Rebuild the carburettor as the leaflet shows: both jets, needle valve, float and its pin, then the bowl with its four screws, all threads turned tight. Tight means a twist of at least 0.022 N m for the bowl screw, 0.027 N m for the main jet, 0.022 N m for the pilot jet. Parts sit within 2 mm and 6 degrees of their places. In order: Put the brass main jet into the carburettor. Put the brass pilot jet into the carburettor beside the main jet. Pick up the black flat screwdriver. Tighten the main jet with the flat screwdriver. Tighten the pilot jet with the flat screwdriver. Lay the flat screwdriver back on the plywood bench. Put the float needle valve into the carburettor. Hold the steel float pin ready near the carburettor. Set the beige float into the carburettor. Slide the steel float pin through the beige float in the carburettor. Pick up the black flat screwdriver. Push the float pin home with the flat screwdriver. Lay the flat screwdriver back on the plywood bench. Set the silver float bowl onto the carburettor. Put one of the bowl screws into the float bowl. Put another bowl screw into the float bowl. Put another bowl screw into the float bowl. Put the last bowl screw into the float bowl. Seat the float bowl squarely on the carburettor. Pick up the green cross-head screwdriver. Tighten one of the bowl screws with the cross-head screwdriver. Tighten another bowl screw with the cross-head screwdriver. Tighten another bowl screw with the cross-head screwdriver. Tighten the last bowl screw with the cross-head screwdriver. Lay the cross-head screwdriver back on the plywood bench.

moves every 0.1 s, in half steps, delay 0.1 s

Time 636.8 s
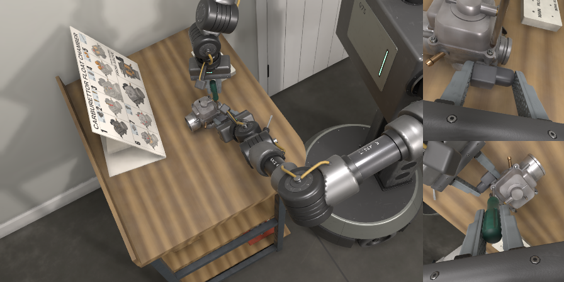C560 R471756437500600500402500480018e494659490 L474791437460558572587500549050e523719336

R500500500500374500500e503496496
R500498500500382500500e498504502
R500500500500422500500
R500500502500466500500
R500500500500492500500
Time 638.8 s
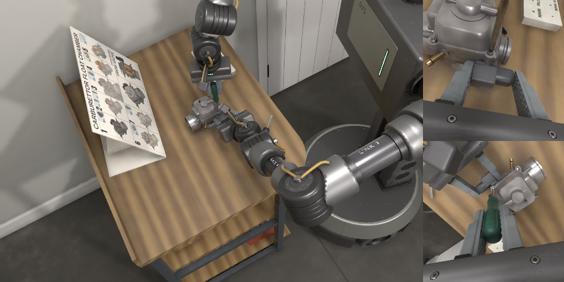C560 R471758437500600500400500507018e489666493 L474791437460557572587500549050e523719336

R500502500500628500500
R500502500500630500500e493514503
R502502500500630500500e498504502
R502502500500628500500e502498500
R502502500500630500500e502498498
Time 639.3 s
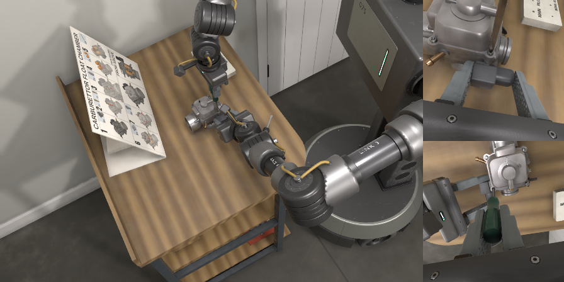C560 R471758437500600500460500592018e487670494 L474791437460558572587500549050e523719336

R500502500500628500500
R500502500500628500500e500500498
R500502500500630498500
R500502500500630500500e502494498
R500502500500630500500e500500500
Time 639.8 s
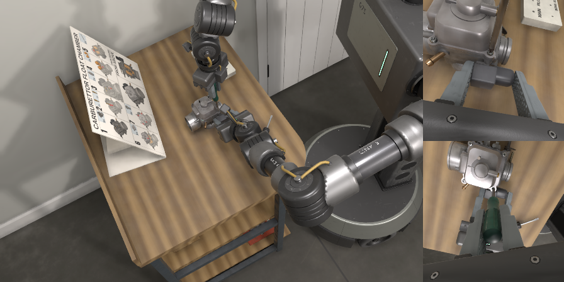C560 R471758437500600500571500571018e487671494 L474791437460557572587500549050e523719336

R500502500500630500500e502494498
R500502500500628500500e498504500
R500502500500620500500
R500502500500582500500
hold
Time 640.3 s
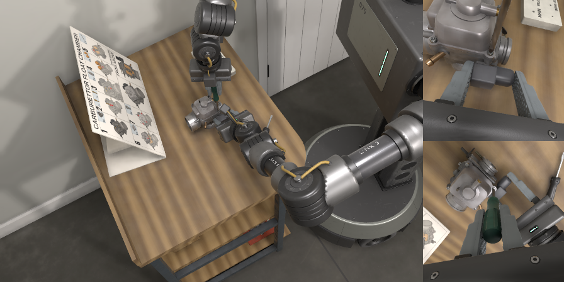C560 R471758437500600500599501485018e487671494 L474791437460557572587500549050e523719337

hold
R500500500
R500496500500500500500
R500490500
R500488500
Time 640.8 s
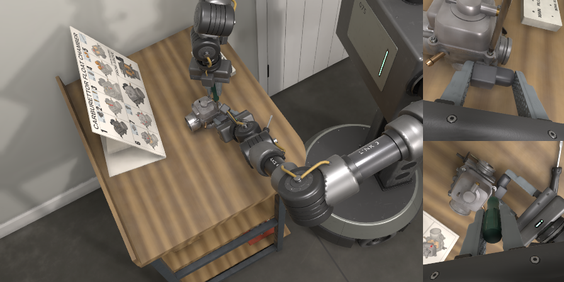C560 R471757437500600500597500478018e486671494 L474791437460558572587500549050e523719336

R500490500500492500500
R500494500500456500500
R500498500500416500500
R500498500500390500500
R502500500500384500500
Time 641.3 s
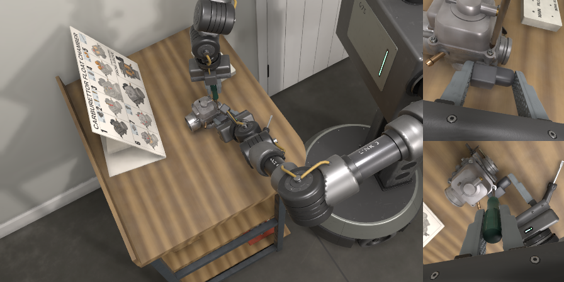C560 R470756437500600500599500514018e487670494 L474791437460558572587500549050e523719337

R502498500500386500500
R502500500500386500500e513476494
R500500500500384500500
R500498500500384500500
R500498500500382500500
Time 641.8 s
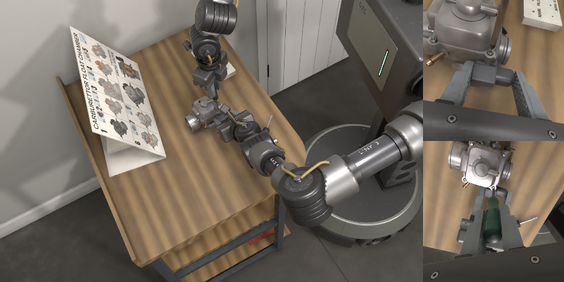C560 R471756437500600500544500590018e490665493 L474791437460558572587500549050e523719336

R500498500500384500500e516476493
R500500502500384500500
R500500502500384500500
R500500502500384500500
R500498500500382500500e505490497
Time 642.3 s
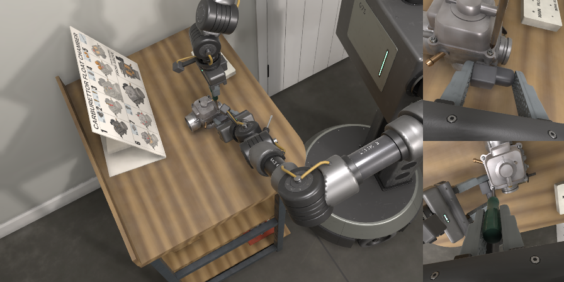C560 R471756437500600500450500586018e493660491 L474791437460558571587500549050e523719336

R500498500500384500500e500498502
R500500500498390500500
R500500500500428500500
R502498500500470500500e500500500
R502500500
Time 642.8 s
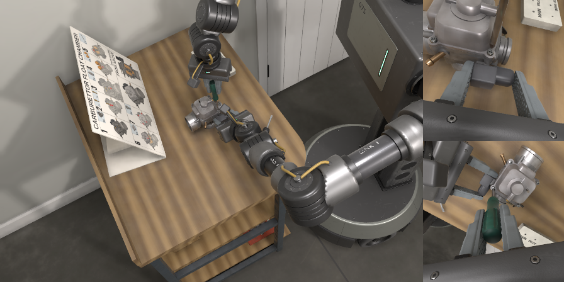C560 R470756437500600500403500523018e494658490 L474791437460558572587500549050e523719336

R500502502
R500502500
R500502500
R500506498500498500500
R500510500
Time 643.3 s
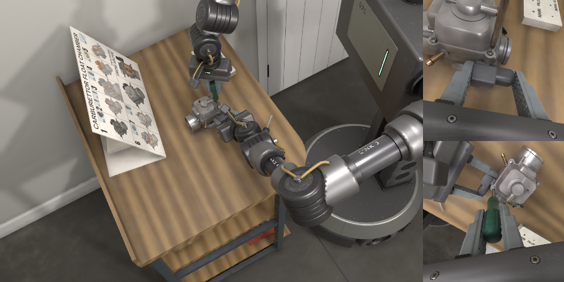C560 R471756437500600500403500523018e493659491 L474791437460558572587500549050e523719336

hold
hold
hold
R500500500500452500500e498504500
R500502500500404500500
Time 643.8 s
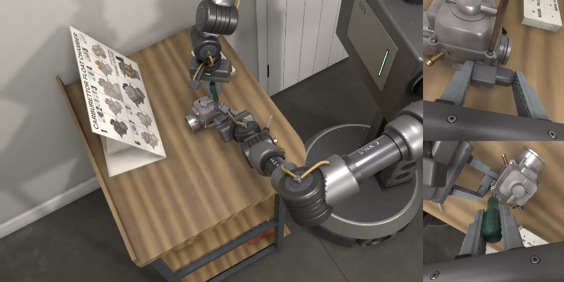C560 R471758437500600500401500513018e493660490 L474791437460558572587500549050e523719336

R500502500500376500500e498504500
R500502500500374500500
R500502500500374500500e496506501
R500502500500372500500
R500502500500374500500
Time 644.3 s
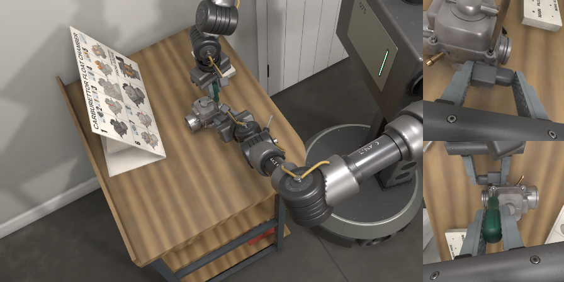C560 R471758437500600500432500427018e493660490 L474791437460557571587500549050e523719336

R500502500500378500500
R500502500500420500500
hold
R500502500500494500500
R500500500
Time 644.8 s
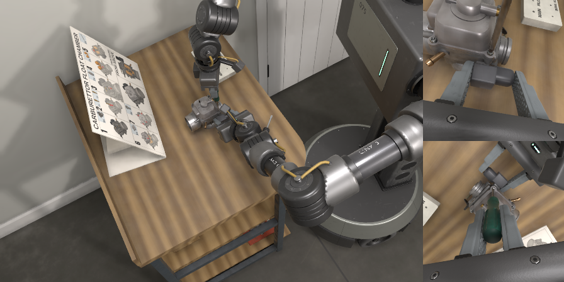C560 R470758437500600500493500400018e495657488 L474791437460557571587500549050e523719337

R500496500
R500490500
R500488500
R500488500
hold
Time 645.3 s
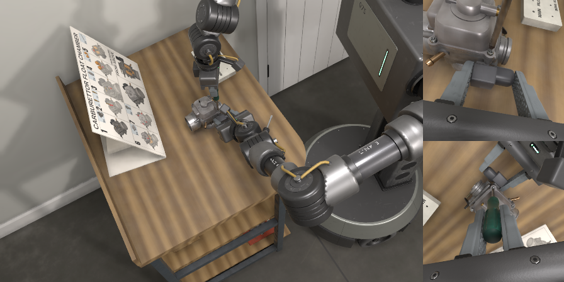C560 R470756437500600500493500400018e496656489 L474791437460558571587500549050e523719336

hold
hold
R500480500
R502462500500502500500
R506458501500512500500
R513470504500526500500
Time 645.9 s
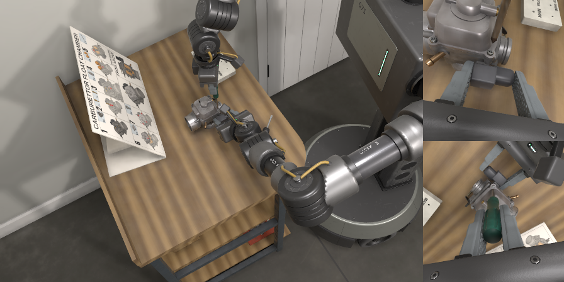C560 R470751437500600500492500400018e498653490 L473791437460558572587500549050e523719337

R523480508500548500500
R530482512500566500500
R538484515500578500500
R542482514500584498500
R542482514500588498500
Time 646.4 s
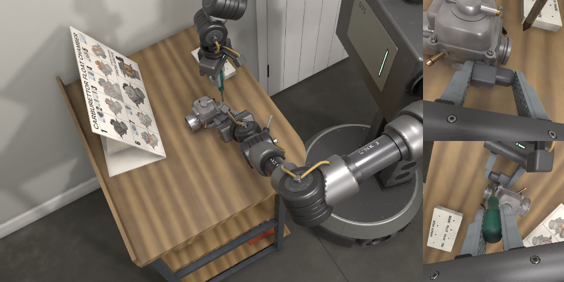C560 R477746439500600500446499416018e498651496 L474791437460558572587500549050e523719336

R542482514500588498500
R542484514502588500500
R542484514502588500500e504492521
R542482514500588500500e506490521
R542482514500588500500e506490523
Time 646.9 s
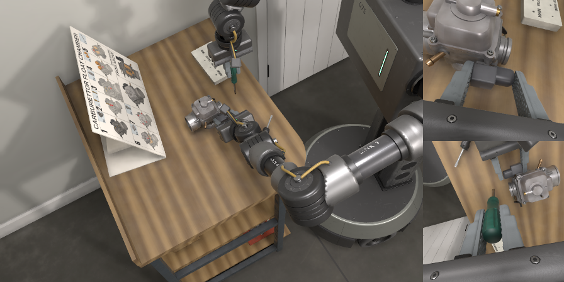C560 R486743442500600500406500467018e498651501 L474791437460558572587500549050e523719336

R540482515500588500500e504494521
R540482515500588498500e505494519
R540482513500590498500e505492519
R540482513500588500500e505492515
R535486510500588500500e504494513
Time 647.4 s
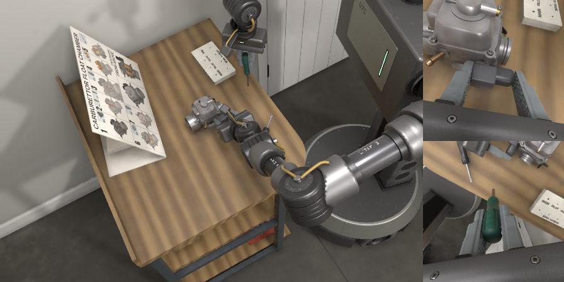C560 R497738446500600500412500547018e499648507 L473791437460558572587500549050e523719336

R527488507500588500500e504496509
R514494502500588498500e499500504
R500498500500588498500e496506499
R487504494500588500500
R475508490500588500500
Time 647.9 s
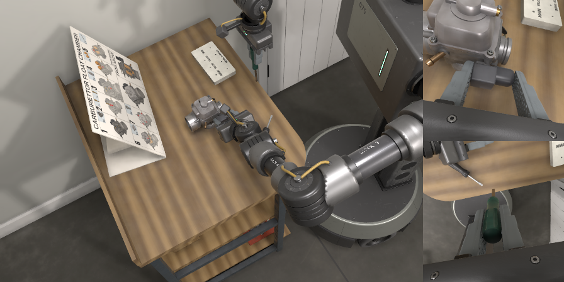C560 R501736447500600500467500594018e499649508 L474791437460558571587500549050e523719336

R462512483500588500500
R451516481500588500500
R445520478502588500500e484524475
R445520478500588502500e485524473
R445520478500588502500e485524473
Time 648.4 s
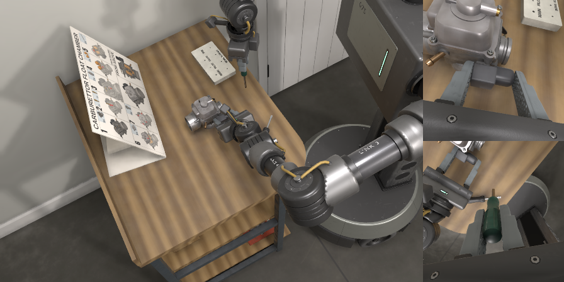C560 R491740443501600500539499592018e495655502 L474791437460558571587500549050e523719336

R445520478500588502500e491516472
R445522478500586500500e495512469
R445520478500586500500e493518468
R443518478500588500500e487528469
R443520478500588502500e488530467
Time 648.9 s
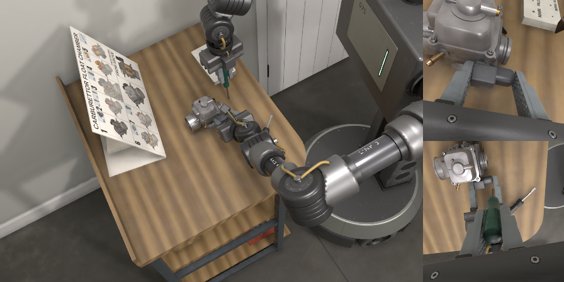C560 R478744438501600500588499548018e493658497 L474791437460558571587500549050e523719337

R443520478500588502500e494520464
R445520478500588502500e495522462
R445518478500588500500e493528462
R447520480500582500500e491534462
R456516482500568502500e498520465
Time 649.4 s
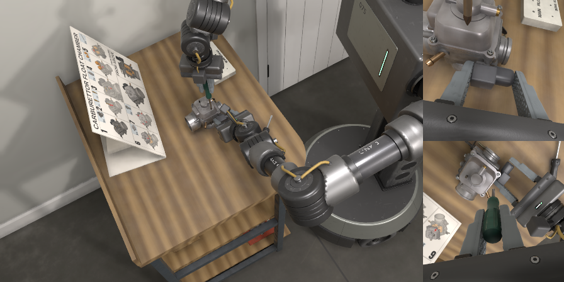C560 R465749433500600500597500475018e491665488 L474791437460558571587500549050e523719337

R468512486500552502500e503510472
R483504493500530502500
hold
hold
hold
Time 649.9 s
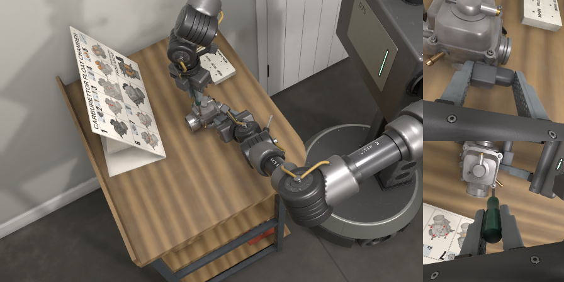C560 R457752430500600500580500440018e491668482 L474791437460558572587500549050e523719337

R500518500
R500534500500502498500
R502530500
R500510500
R502502500
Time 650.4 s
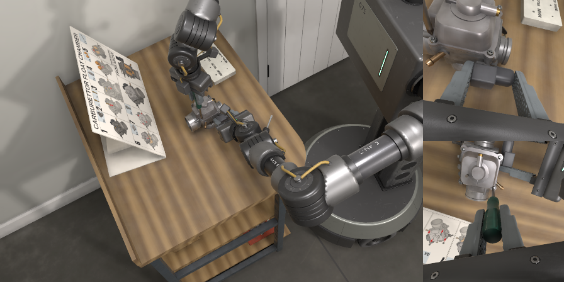C560 R457756430501600500580500440018e489671482 L473791437460558572587500549050e523719336

hold
R500502500
R500502500
R500506500
R500508500
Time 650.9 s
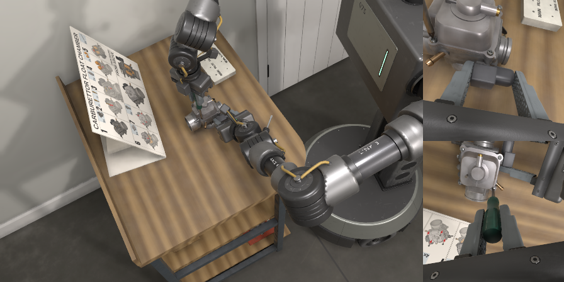C560 R457757430501600500580500440018e489672482 L474791437460558572587500549050e523719336

R500506500
hold
hold
R500504500
R500506500500498500500
R502508500500490500500
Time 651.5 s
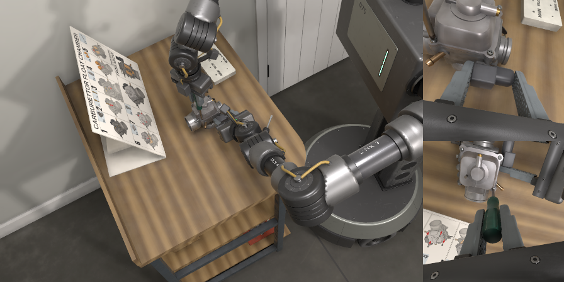C560 R457758430500600500580500440018e489672482 L473791437460558571587500549050e523719337

R502508500500480500500
R500508500500474500500
R500508500500472498500
R500508500500470500500
R502508500500472500500
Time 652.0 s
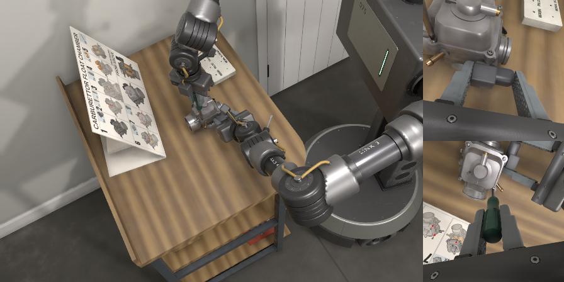C560 R457758430500600500590500456018e489671482 L473791437460558571587500549050e523719337

R502508500500480500500
hold
R500508500
hold
hold
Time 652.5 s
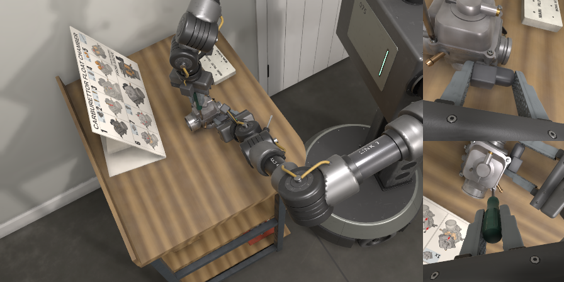C560 R458758430500600500593500463018e489671482 L473791437460558571587500549050e523719337

R502508500500488500500
R502508500500480500500
R500508500500474500500
R500508500500476498500
R500508500500482498500
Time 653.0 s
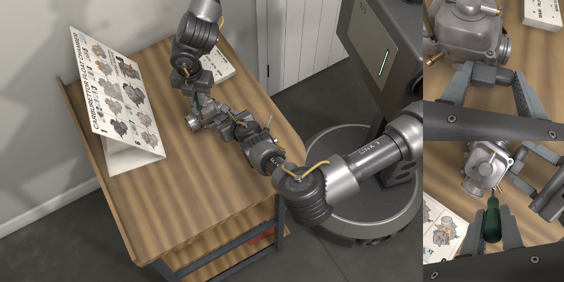C560 R458758430500600500597500474018e490670482 L473791437460558571587500549050e523719337

hold
hold
hold
R500508500500520500500
R500508500500544500500e495508503
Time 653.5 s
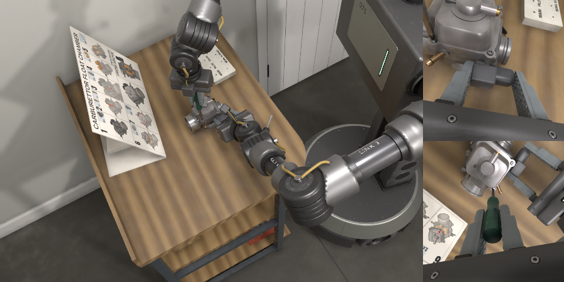C560 R458758430500600500597500475018e490670481 L473791437460558571587500549050e523719337

R500508502500560500500
R500508502500558500500
R500510502500538500500
R500512500
R500514500
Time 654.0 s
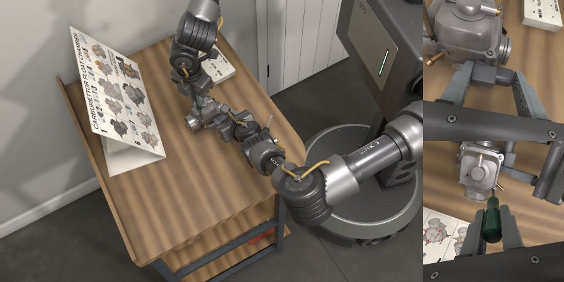C560 R458758430500600500581500441018e489672482 L474791437460558571587500549050e523719337

R500516500
R500518500
R500520500
hold
R500522500500498498500
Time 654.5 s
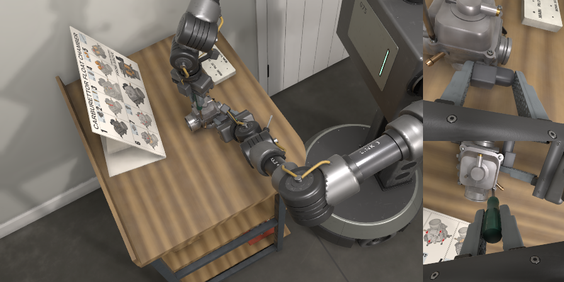C560 R458758430500600500581500441018e489672482 L474791437460557571587500549050e523719337

hold
hold
hold
R500522502500488498500
R500522502500476498500
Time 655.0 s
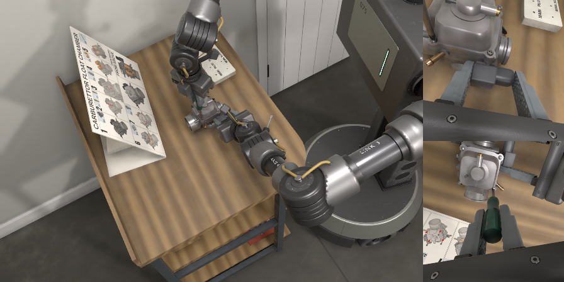C560 R458758430500600500582500443018e489672482 L474791437460557571587500549050e523720337

R500522502500468498500
R500522500500466498500
R500522500500466500500
R500522500500466500500
R500522500500466500500
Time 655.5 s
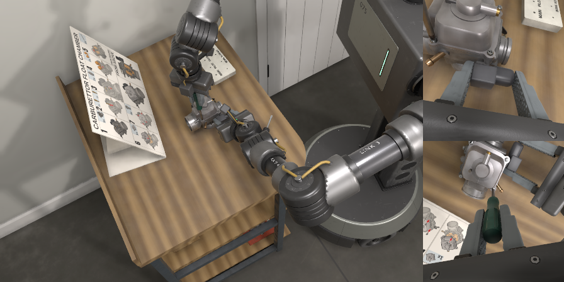C560 R458758430500600500592500462018e489671482 L473791437459557571587500550050e523720337

R502520502500466498500
R502520502502476498500
R500516502502488498491
R500516502500496498491
R500516502500500498491
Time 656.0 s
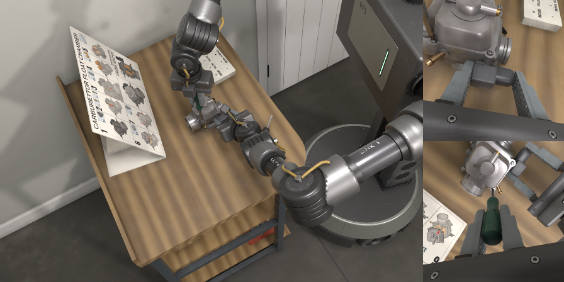C560 R458759430500600500598500480018e489671481 L474791437460557571587500549050e523719337

Re500502500
hold
hold
hold
hold
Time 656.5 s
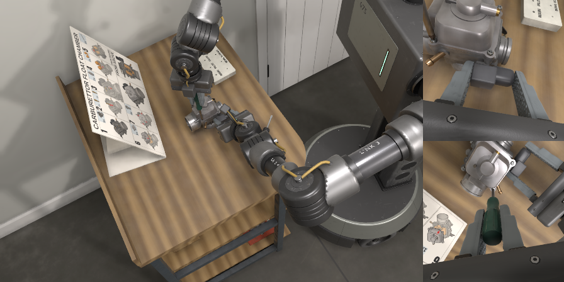C560 R458759430500600500598500479018e490670481 L474791437460557571587500549050e523719337

R500514502
R502512502
R502508502
R502506502
R500504502
